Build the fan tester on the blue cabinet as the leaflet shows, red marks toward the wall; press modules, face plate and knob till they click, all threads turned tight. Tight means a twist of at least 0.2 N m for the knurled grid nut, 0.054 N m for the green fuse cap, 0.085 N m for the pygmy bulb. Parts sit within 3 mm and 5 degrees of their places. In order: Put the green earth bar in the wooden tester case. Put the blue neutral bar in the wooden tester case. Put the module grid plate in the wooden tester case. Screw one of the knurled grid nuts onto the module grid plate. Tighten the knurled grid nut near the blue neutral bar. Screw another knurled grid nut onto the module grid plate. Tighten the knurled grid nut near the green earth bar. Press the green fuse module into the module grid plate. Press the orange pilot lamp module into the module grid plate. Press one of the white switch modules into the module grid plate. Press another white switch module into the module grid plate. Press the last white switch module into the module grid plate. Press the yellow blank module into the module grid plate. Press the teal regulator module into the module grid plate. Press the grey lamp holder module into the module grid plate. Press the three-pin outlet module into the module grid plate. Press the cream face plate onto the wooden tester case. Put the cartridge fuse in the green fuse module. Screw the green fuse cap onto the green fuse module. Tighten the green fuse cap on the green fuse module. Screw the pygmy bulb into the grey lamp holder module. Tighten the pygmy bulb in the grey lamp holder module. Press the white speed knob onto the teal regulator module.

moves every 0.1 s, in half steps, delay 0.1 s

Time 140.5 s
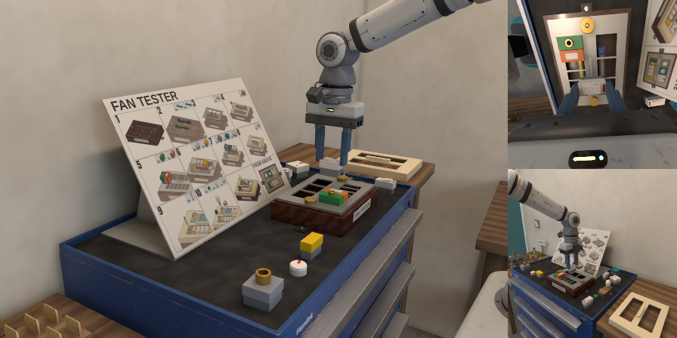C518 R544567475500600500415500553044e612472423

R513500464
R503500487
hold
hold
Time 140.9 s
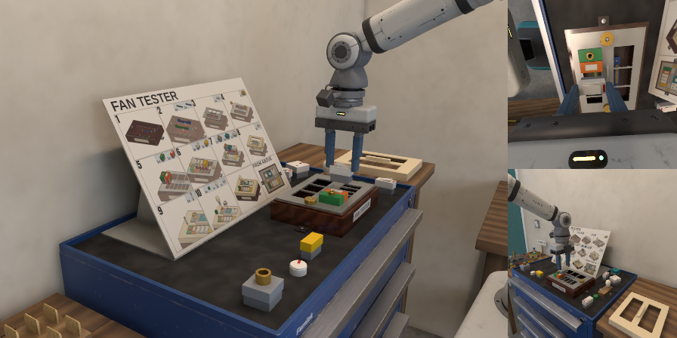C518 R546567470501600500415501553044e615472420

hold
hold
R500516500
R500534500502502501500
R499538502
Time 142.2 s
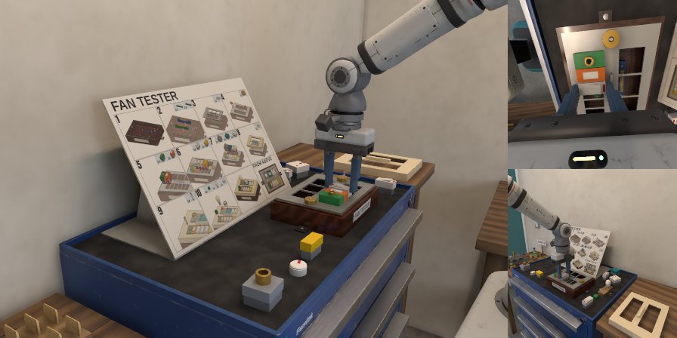C518 R546579470500600500416500554044e611473423

R500522500
hold
hold
R499512502
R500506500
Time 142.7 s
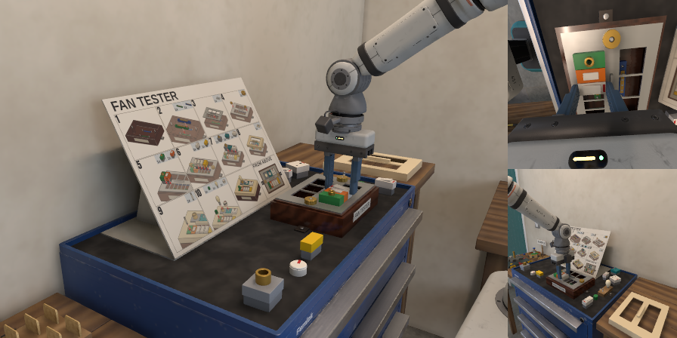C518 R546579470500600500416500554044e611473424

R500504500
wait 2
R500504500500500500510
hold
R500502500
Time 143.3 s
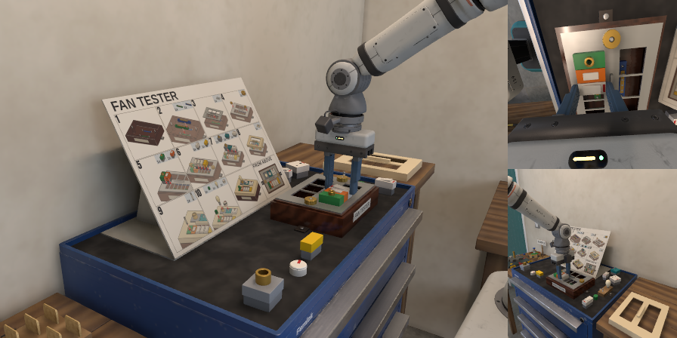C518 R546579470500600500416500554051e611473423

R500494500
R499492502
R500492500
hold
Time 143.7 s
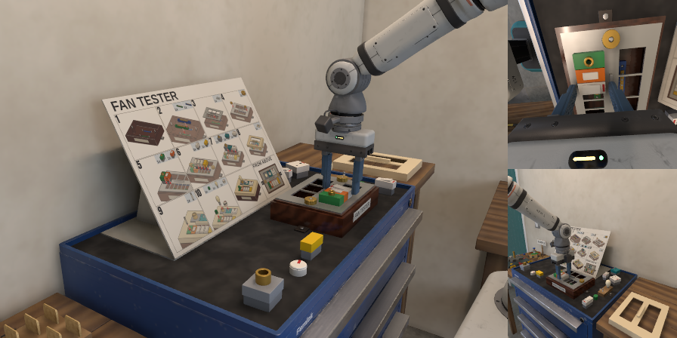C518 R546578470500600500416500554054e611472423

hold
hold
R502488501500500500497
R505474504500500500503
R519470521
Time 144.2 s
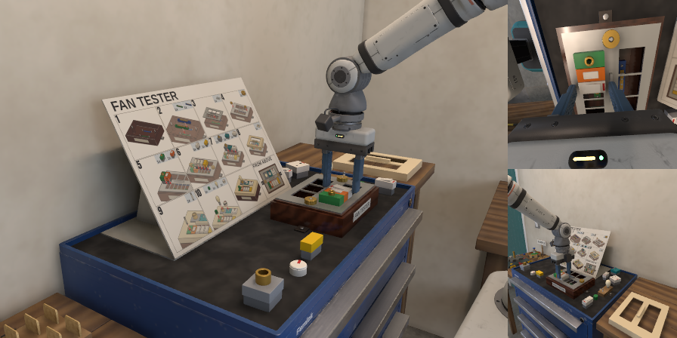C518 R546577470500600500416500554054e613472422

R539474541500502500500
R562484566500504500500
R582494583500506500500
R591500594498506499500
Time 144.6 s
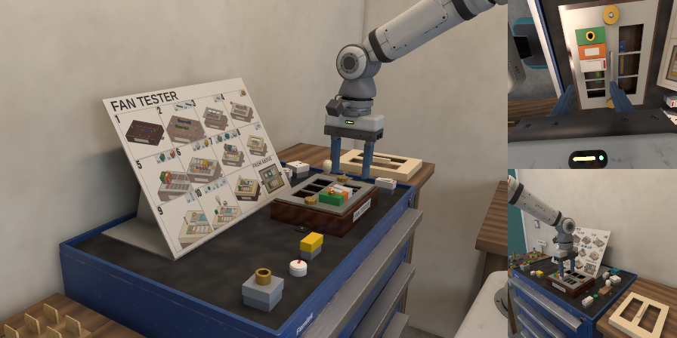C518 R555572480500600500417500556057e616472423

R591504596
R584516590501504498500
R574528579501504498500
R551532554501504498500
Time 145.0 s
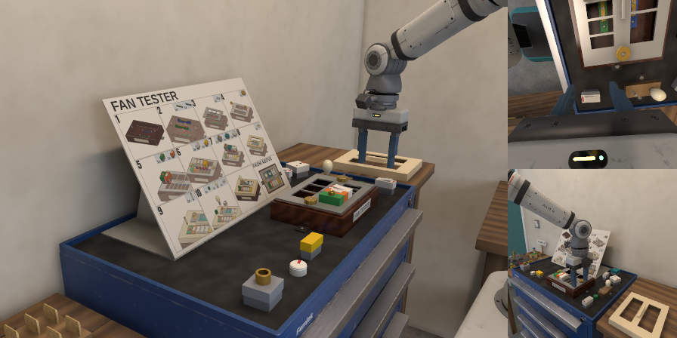C518 R574574499500600499419500559057e616473430

R528530529
R512518510
hold
R500502500
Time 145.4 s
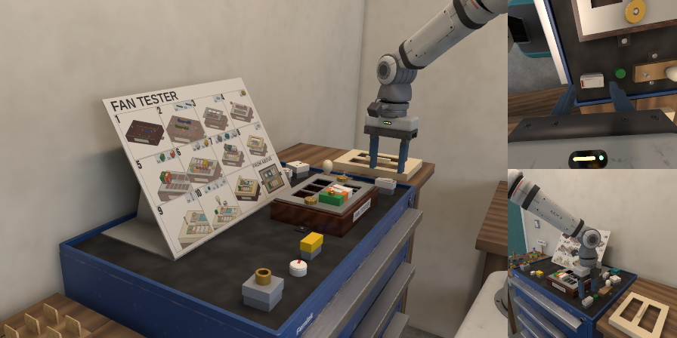C518 R579579505500600499420501560057e616473433

hold
R498504499
R500520500
R498536499
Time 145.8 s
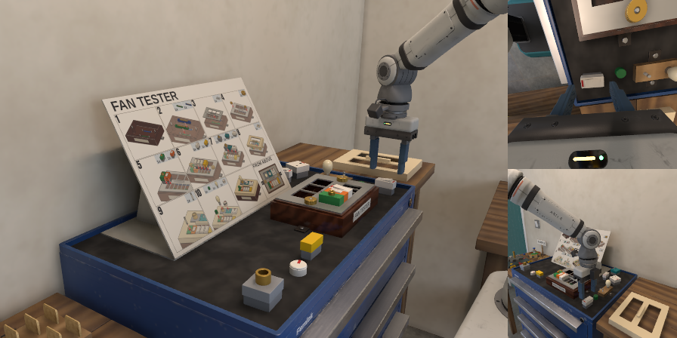C518 R579580504500600499420501559057e615474434

R497538500
R498528499
R500514500
hold
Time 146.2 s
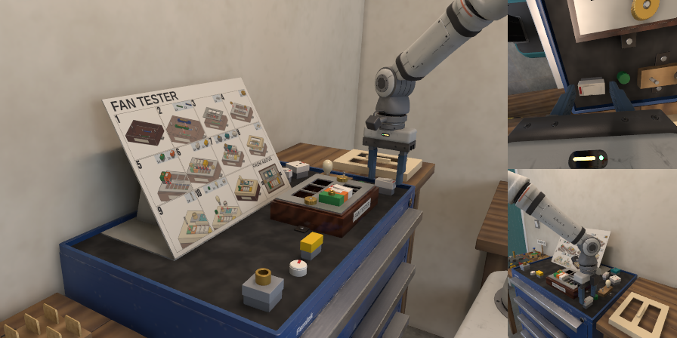C518 R579587504500600499420501559057e614475437

R500500500
R500500500500500500480
hold
hold
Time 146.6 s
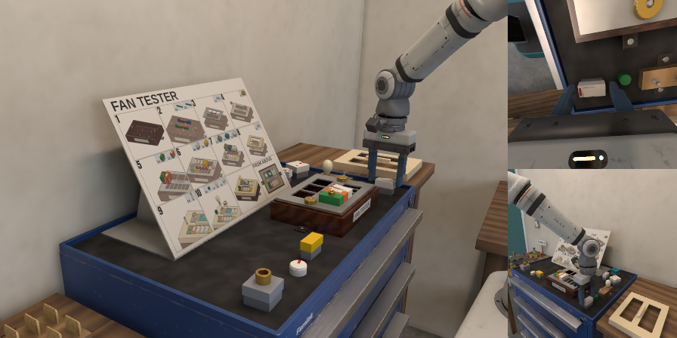C518 R579587504500600499420501559045e614475437

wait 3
R500500500500500500491
hold
hold
R500488500
R501472498500502500500
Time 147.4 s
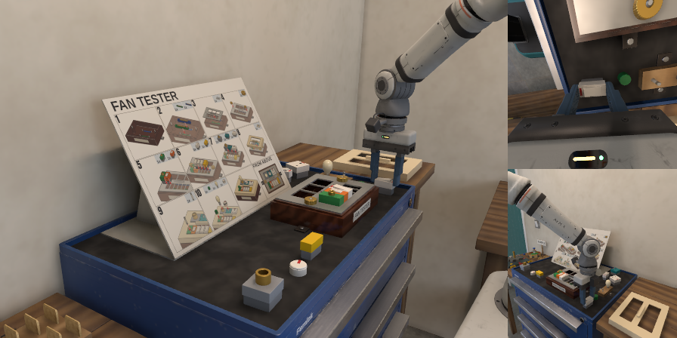C518 R579586504500600499420501559044e614474436

R498442496500510500500
R492420494500522500500
R485418484500546500500
R475434476500568500500
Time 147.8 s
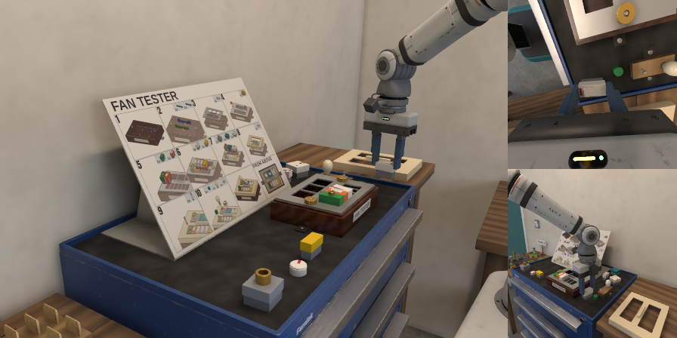C518 R577572503500600500431500573044e617473429

R469462471500582500500
R468486470497590500500
R468498470499592502500
R468500470500592500500
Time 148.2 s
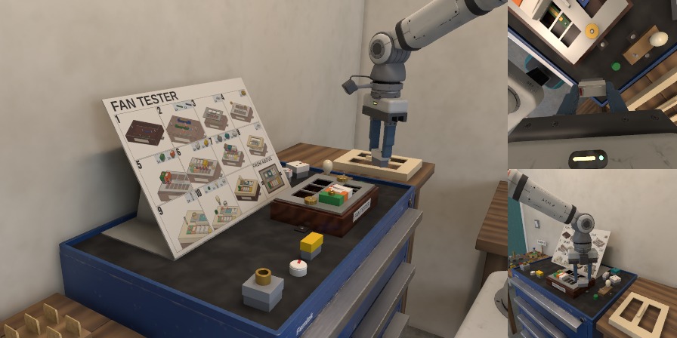C518 R570567496500600500495500600044e618472425

R469500468500594500500
R469500468499594502500
R468500470499594502500
R469498468500592500500
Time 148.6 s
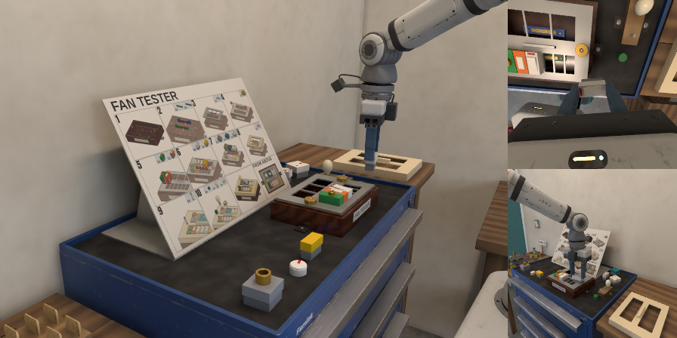C518 R564567490500600500552500585044e618472423

R469500468500592500500
R469500468499594502500
R469500468499594502500
R469498468500594500500
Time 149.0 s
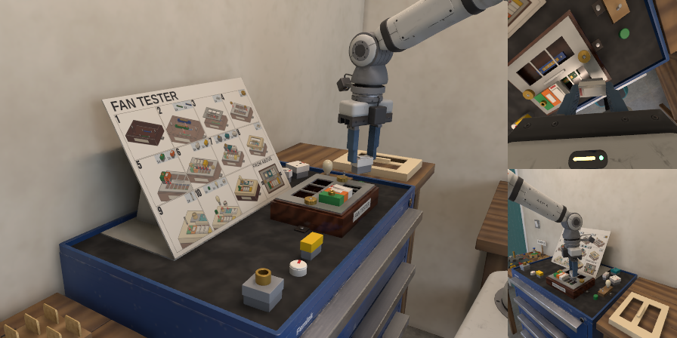C518 R557567484500600500594500534044e617472422

R469498468500594500500
R469500468499592502500
R472500471499584502500
R477500475500574500500
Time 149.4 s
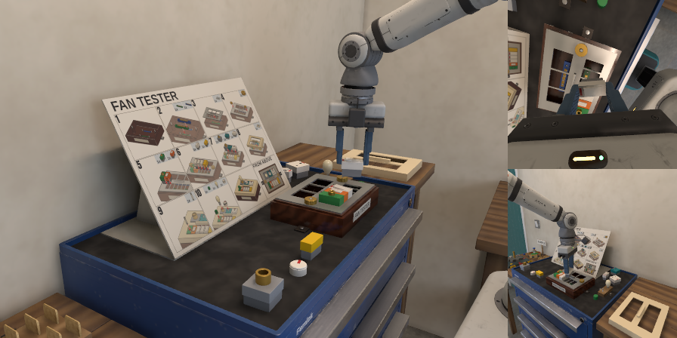C518 R551567477501600500595500470044e616472421

R483498483500552500500
R491500489500528500500
R497500497499512502500
hold
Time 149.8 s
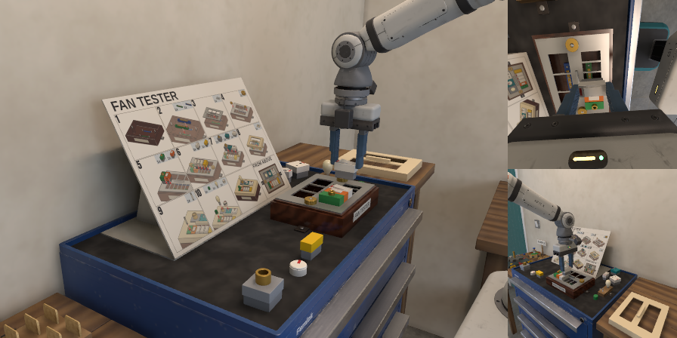C518 R549567475501600500584500447044e616472421

hold
hold
R500518500
R500534500
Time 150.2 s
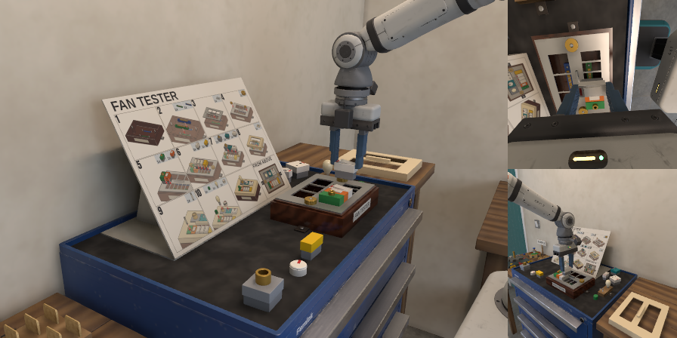C518 R549568475500600500584500446044e615472421

R500538500
R500532500
R500524500
R501520498
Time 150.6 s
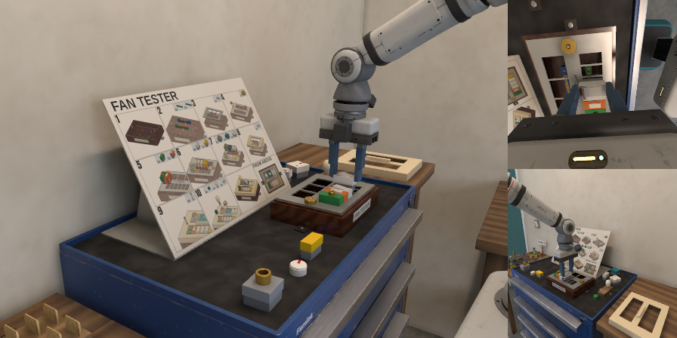C518 R549575475500600500584500446044e613472423

R500516500
R500518500
R500516500
R500516500
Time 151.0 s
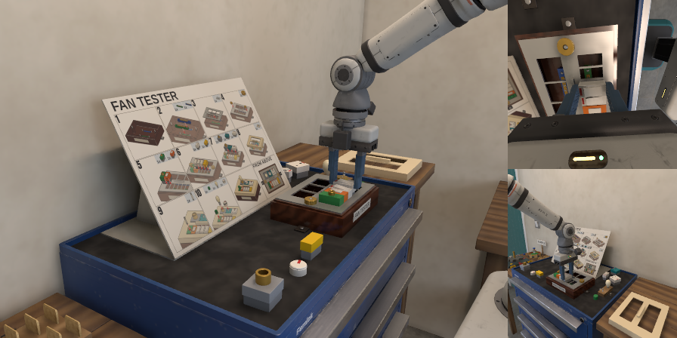C518 R549579475500600500584500446044e611473424

R500516500
R498522499
hold
R500520500500500500500
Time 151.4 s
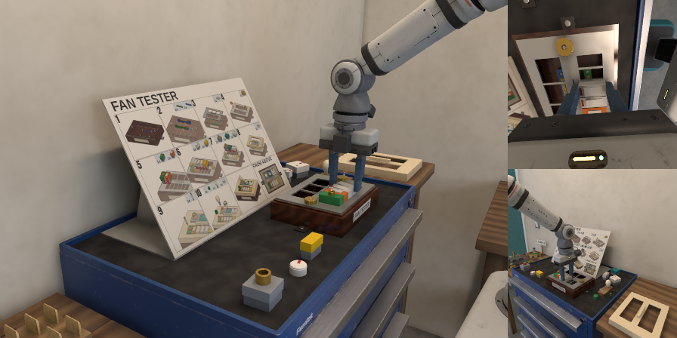C518 R549579475500600500584500446044e611473425

R500512500
R500506500
R500504500
hold
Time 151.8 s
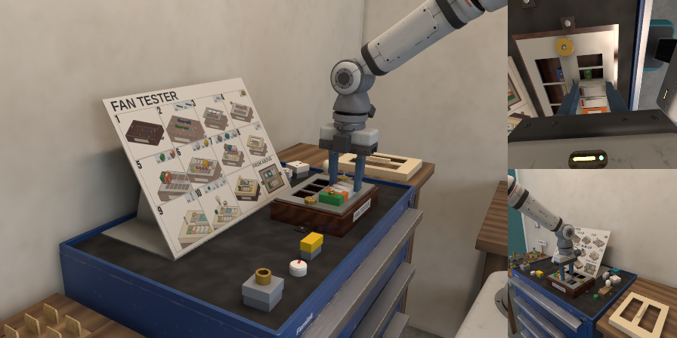C518 R549579475500600500584500446044e611473424

hold
R500504500500500500510
hold
R498500499
R497496500
R497494500
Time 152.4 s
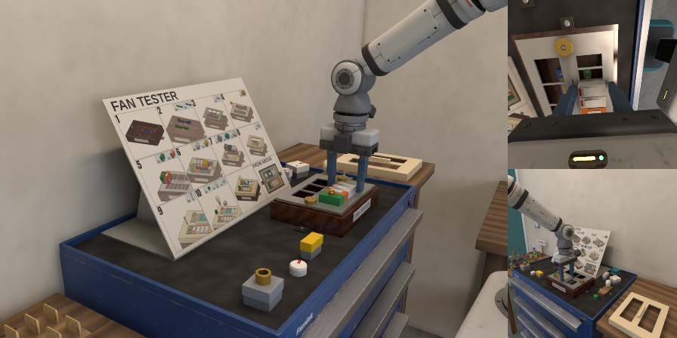C518 R549579474500600500584500446054e611473424

R500494500
hold
hold
hold
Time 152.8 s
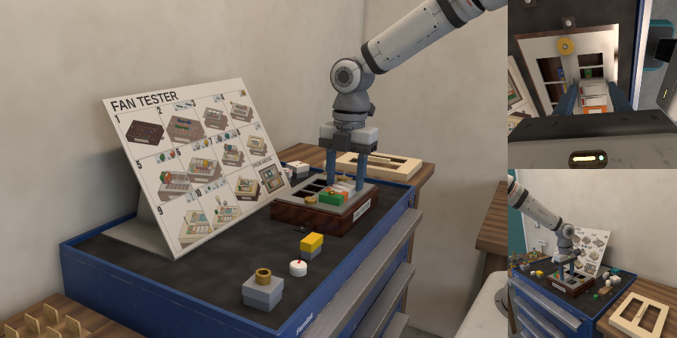C518 R548579475500600500584500446054e611473424

R502486501500500500497
R500470506500500500503
R496458526
R491458553500498500500
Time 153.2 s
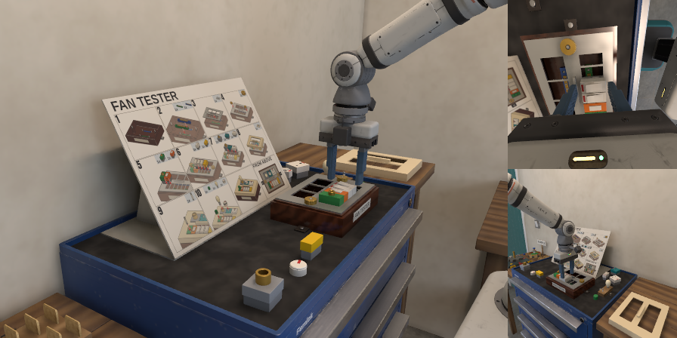C518 R548573477500600501584500446053e613472424

R483472588500494500500
R476490614500494500500
R467500627500494500500
R458502630500494500500
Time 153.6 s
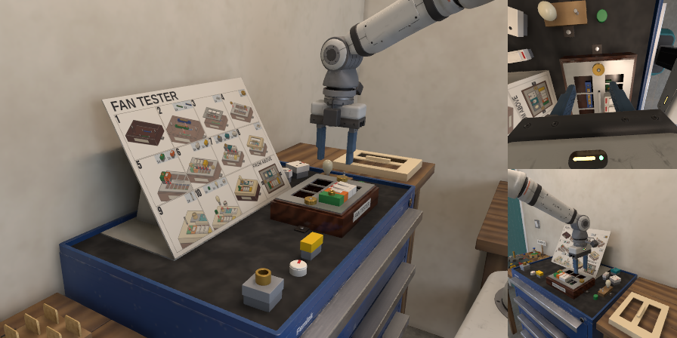C518 R544570498500600500586500450057e604476436

R440502620501494498500
R422506607501494498500
R408524580502494501500
R406542551502494501500
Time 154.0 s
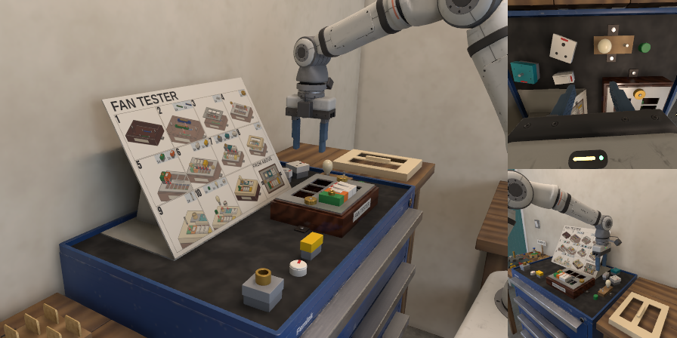C518 R529572520501600499589499453057e589488454

R428544526
R457536508502498501500
R483518499
R494504498
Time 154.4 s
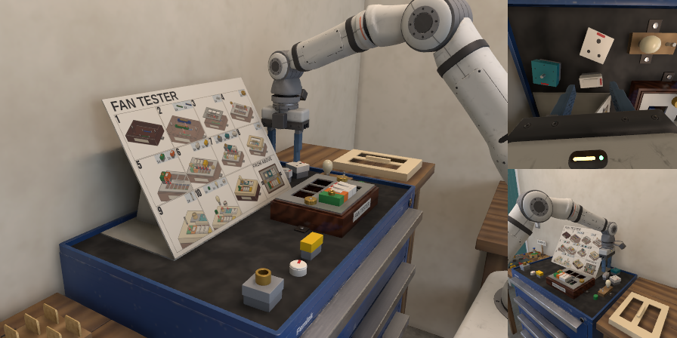C518 R519579524501600500589499455057e581495459

hold
hold
R498520499
R498538499
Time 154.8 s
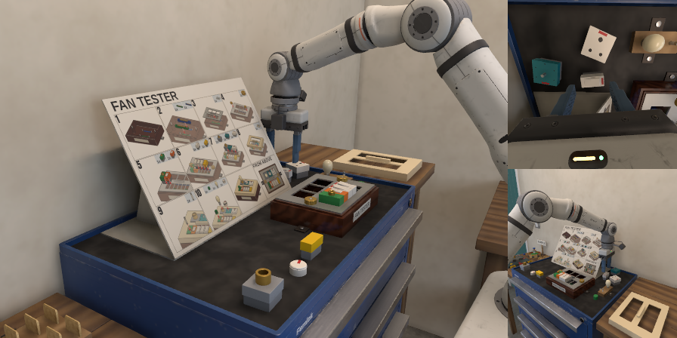C518 R518580524500600500589500455057e581495460

R498542499
R500528500
R501514498
hold
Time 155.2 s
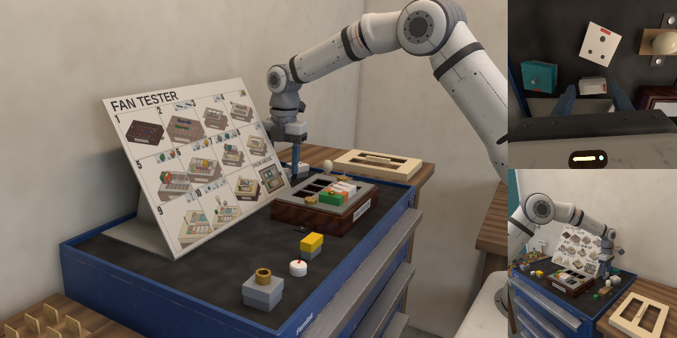C518 R518587524500600500589500455057e579496461

hold
R500498500500500500480
hold
hold
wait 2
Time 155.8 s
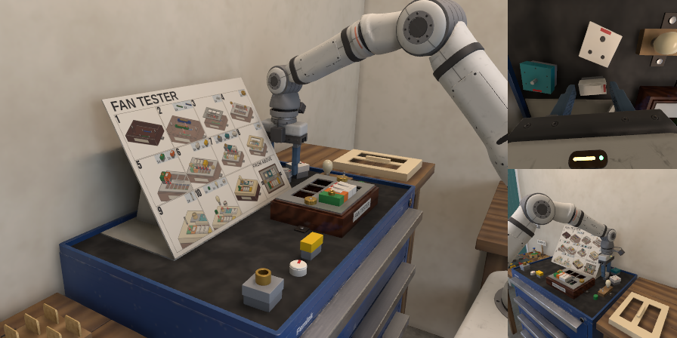C518 R518587524500600500589500455057e579496461

hold
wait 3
R500500500500500500491
hold
hold
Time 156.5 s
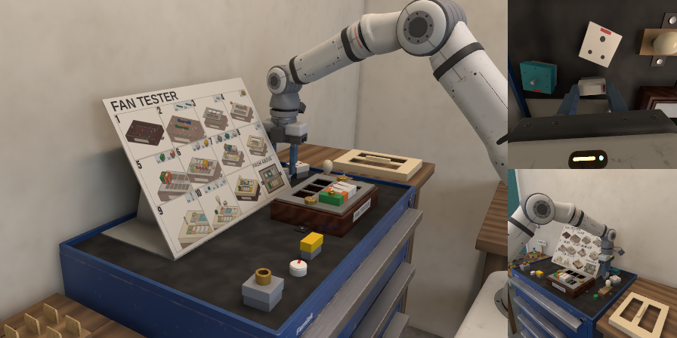C518 R518587524500600500589500455044e579496461

R503488500
R508472499
R518442497
R527420496
R532418493
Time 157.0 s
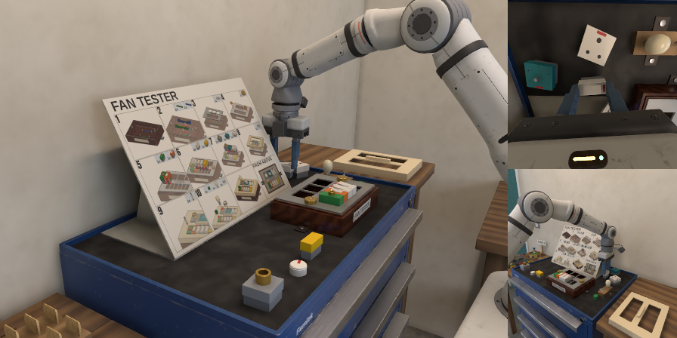C518 R520579523500600500589500455044e583492458

R536432491
R536460489
R536484486
R536498483
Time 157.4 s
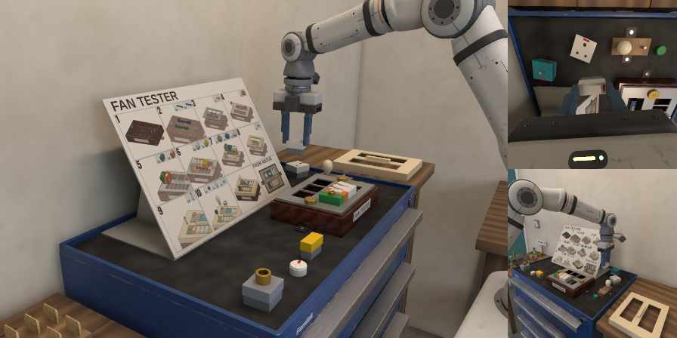C518 R528567521500600500589500455044e590487453

R534500482
R531498479
R531500476
R528500474500492500500
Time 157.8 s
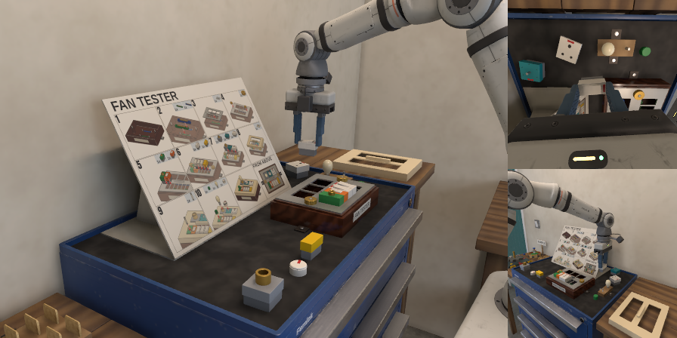C518 R535567517500600500589500455044e595483449

R526500472500482500500
R525498471498458499500
R522498471498436499500
R519500469500420500500
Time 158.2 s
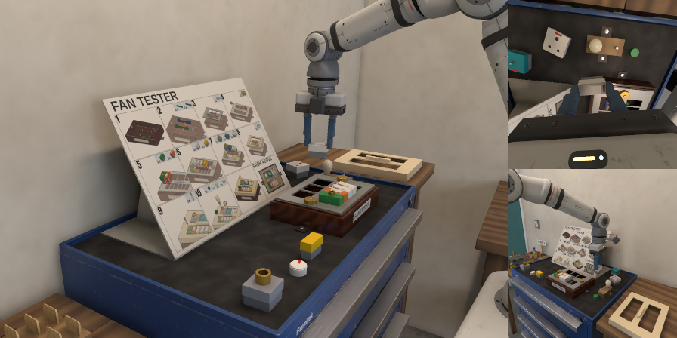C518 R540567511500600500597500475044e599480444

R519500466500412500500
R517498465500408500500
R516500466500406500500
R514500465500406500500
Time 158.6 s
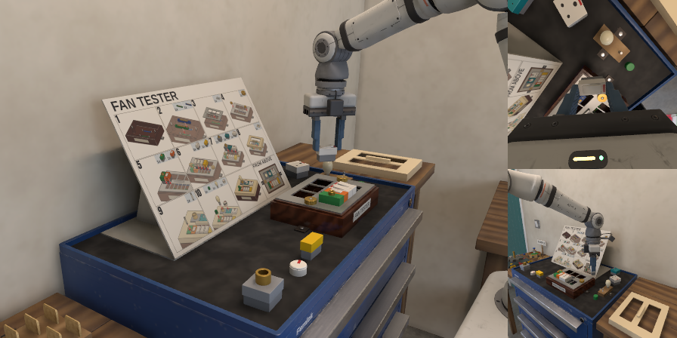C518 R544567504500600500592500538044e603477438

R516500463500408500500
R514498462500408500500
R513498464500408500500
R510500464498408499500
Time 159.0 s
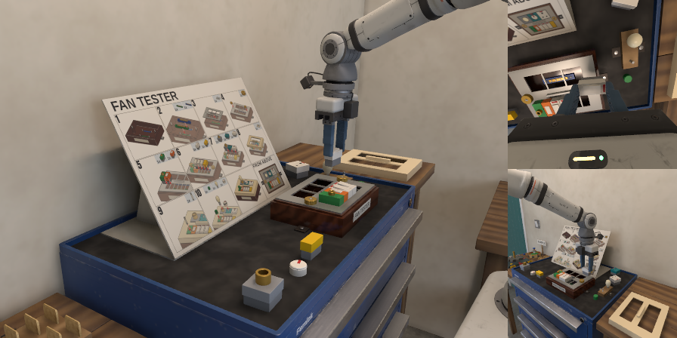C518 R547567497500600500548500588044e607475433

R511500462498408499500
R511500462500406500500
R511498462500406500500
R511498462500408500500
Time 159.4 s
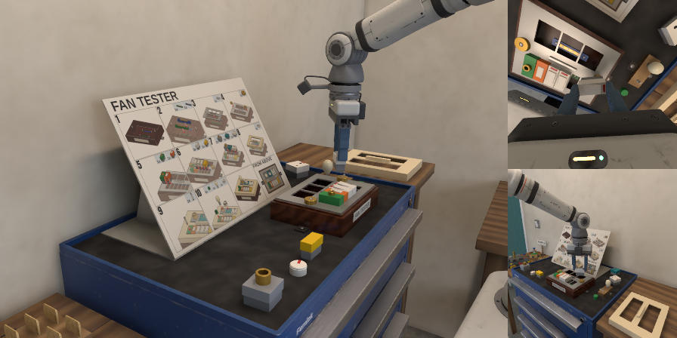C518 R549567489500600500483500598044e611473428

R511500462500410500500
R511500465500414500500
R508500470500424500500
R504500480500450500500
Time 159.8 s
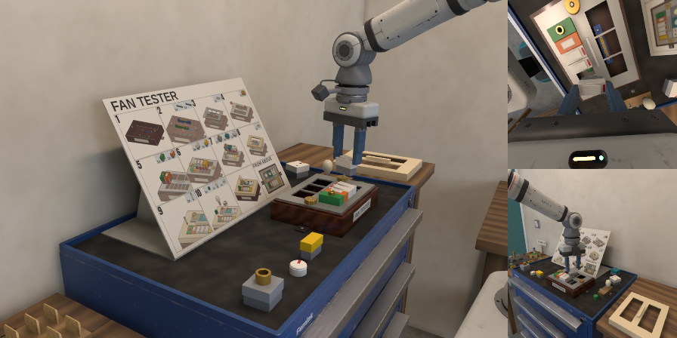C518 R551567481501600500427501569044e615472423

R503498490500474500500
R503500497500488500500
hold
R500500500
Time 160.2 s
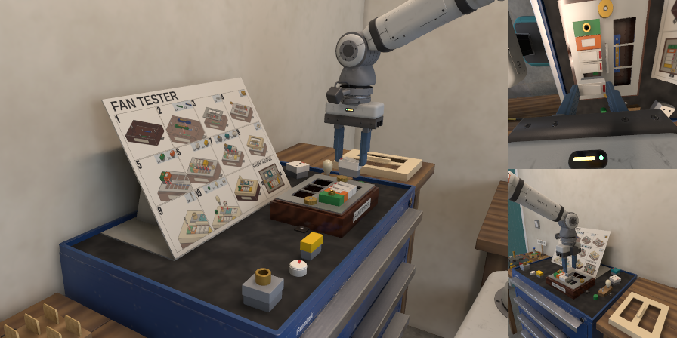C518 R552567479501600500416501554044e615472422

hold
hold
hold
R500518500
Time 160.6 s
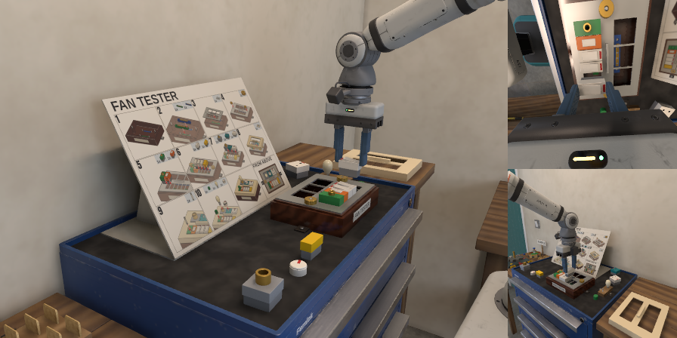C518 R552567479501600500416501554044e616472422

R500534500
R500538500
R500530500
R502524501
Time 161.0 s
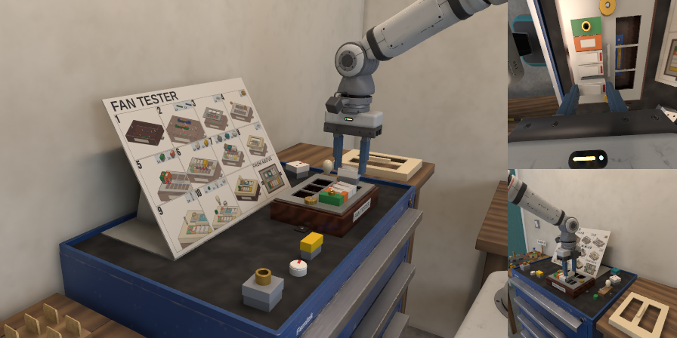C518 R552573479501600500416501554044e613472424

R502518501
R500516500
R500516500
R500516500
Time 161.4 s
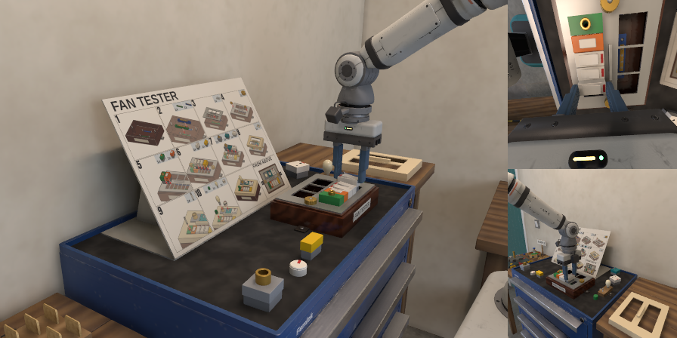C518 R552577479501600500416501554044e612473425

R500516500
R500516500
R500522500
hold
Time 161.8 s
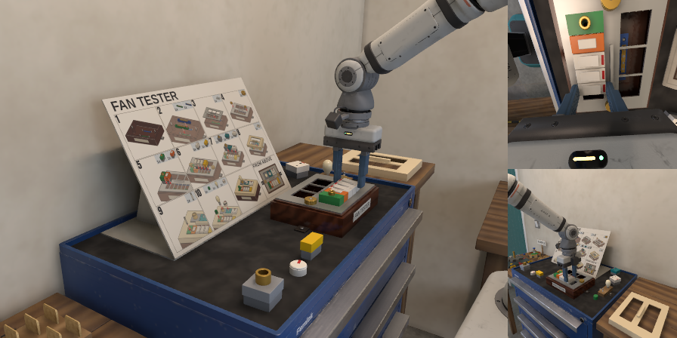C518 R552579479500600500416500554044e611473426

hold
R500512500
R500506500
R500504500
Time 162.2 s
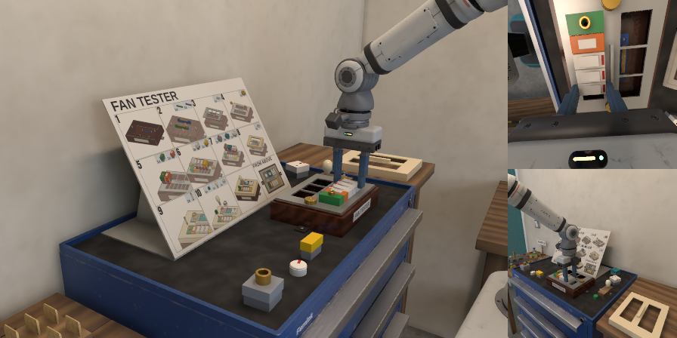C518 R552579479501600500416501554044e611473426

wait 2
R500504500500500500510
hold
R500502500
R500498500
R499494502
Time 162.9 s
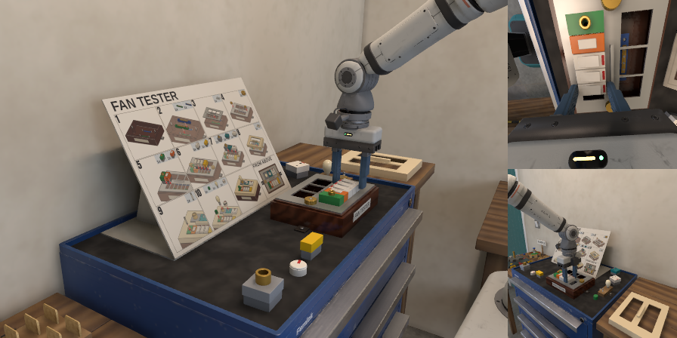C518 R552579479501600500416501554054e611473426

R500494500
R500496500
hold
hold
